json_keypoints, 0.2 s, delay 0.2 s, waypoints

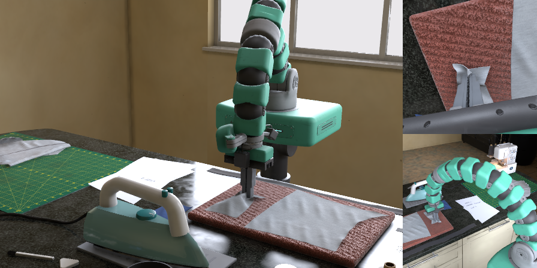R 599 231 33, 0 0 -100, -3 100 0, 2. Camera 1710 856 556, -79 -54 -28, -57 82 0
{"arm": {"points": [599.6, 231.2, 153.3, 599.8, 220.1, 33.3, 599.1, 242.2, 33.3]}}

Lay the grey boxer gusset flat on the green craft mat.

{"arm": {"points": [609.7, 230.9, 187.2, 609.1, 220.6, 67.3, 608.3, 240.6, 67.2]}}
